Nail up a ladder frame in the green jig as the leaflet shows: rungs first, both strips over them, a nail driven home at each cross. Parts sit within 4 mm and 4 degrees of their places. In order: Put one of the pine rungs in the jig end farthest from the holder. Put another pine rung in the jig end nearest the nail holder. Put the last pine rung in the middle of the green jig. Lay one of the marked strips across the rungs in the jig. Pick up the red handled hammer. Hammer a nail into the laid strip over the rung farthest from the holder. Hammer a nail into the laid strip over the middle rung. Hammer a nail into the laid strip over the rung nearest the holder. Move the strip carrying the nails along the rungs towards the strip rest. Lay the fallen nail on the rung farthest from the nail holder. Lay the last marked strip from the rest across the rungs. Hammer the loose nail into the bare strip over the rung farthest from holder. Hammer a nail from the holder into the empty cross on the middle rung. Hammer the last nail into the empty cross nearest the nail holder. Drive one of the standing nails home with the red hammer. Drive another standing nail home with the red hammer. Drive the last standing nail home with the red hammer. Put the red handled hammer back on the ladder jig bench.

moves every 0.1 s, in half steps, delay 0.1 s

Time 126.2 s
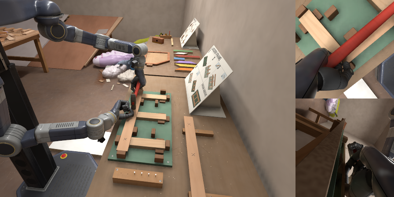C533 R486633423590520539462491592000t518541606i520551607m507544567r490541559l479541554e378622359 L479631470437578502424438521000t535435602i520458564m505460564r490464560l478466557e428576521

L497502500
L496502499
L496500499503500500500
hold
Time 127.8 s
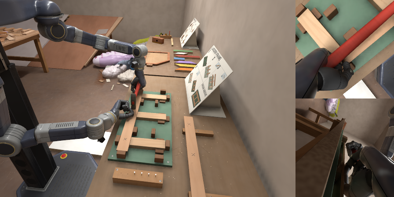C533 R486633422590520539462491592000t518541606i520550607m507544567r490542559l479541554e378622359 L479632470437578501424438522000t535435602i521458563m506460564r490464560l478466557e428577521

R499498499 L496464499503500500500e509482503
R497502500 L497448497500500500500e509478505
Rt501504498 L497426494494500500500e509468508
R496504499t501503498i500497499 L496412493492502500500i500498497
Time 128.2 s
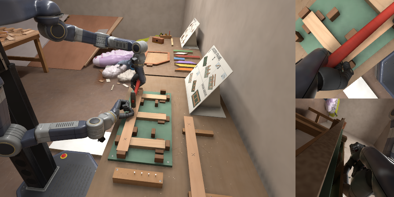C533 R487632423590520539462491592000t518541606i520550607m507544567r490542559l479541554e378622359 L479625470437577502425438521000t535435602i521458564m506460564r490464560l478466557e429573522

R497504497i500498499 L494408494489502500500
L494414494489500500500
L496432496492500500500
L497454497493500502500
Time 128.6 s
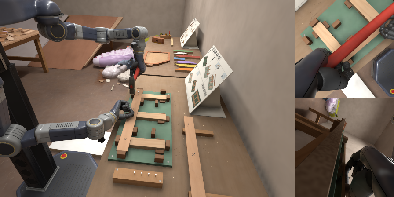C533 R486633423590520539462492592000t518541606i520550607m507544566r490542559l479541554e378622359 L478607469436577499425439524000t535435602i521458564m506460564r490464560l478466557e431566524

L497476497
hold
L499496499496500499500
Li500499497
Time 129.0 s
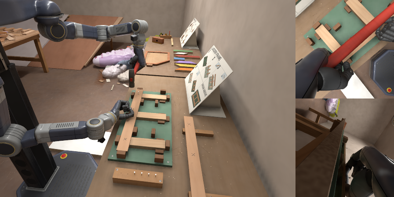C533 R487633423590520539462491592000t518541606i520550607m507544567r490541559l479541554e378622359 L478601469436577498426438525000t535435602i521458564m506460564r490464560l478466557e432564524

L499500499
L500518500r499493494e496506502
L503540500499500499500m499498497
L504556501501500499500
L504564501503500497500i500498496r499493493
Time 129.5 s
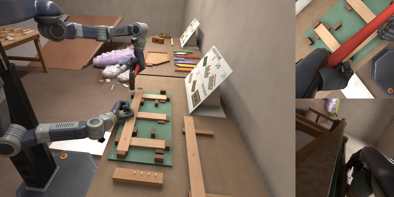C533 R486633423590520539462491592000t518541606i520550607m507544567r490542559l479541554e378622359 L479606469436577498425438525000t535435602i520458564m505460564r490463560l478466557e431565524

L504566501501500496500
L504564501501500496500e494526494
L503552500e497518494
L501540499m500499497
